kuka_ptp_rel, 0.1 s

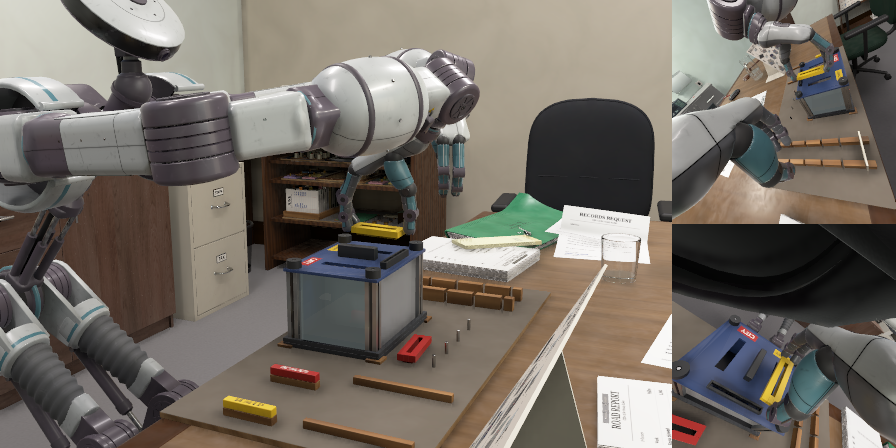R joints 131 19 -86 83 129 -107 -110, 675 34 946, 1 6 -100, -100 1 -1, 88, tips 21 4 153, 33 114 155, 8 112 155. L joints 141 69 -95 105 115 -64 -30, 709 306 970, 1 0 -100, -46 89 0, 30, tips 22 -33 153, 34 -84 154, 9 -83 154. Torso joints 275. Base. Camera 1177 -1154 1223, -43 88 -21, 90 44 -1

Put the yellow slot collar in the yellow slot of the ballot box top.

R: PTP_REL {A1 -0.47, A2 -0.20, A3 -0.20, A4 0.11, A5 -0.11, A6 -0.15, A7 -0.81}
R: GRIP(73.6)
R: SET_thumb({thumb_x -0.9, thumb_y 0.4, thumb_z 0.1})
L: PTP_REL {A1 -0.07, A2 0.06, A3 -0.04, A4 0.08, A5 -0.04, A6 0.08, A7 -0.01}
L: GRIP(29.9)
SET_torso({t1 1.0})
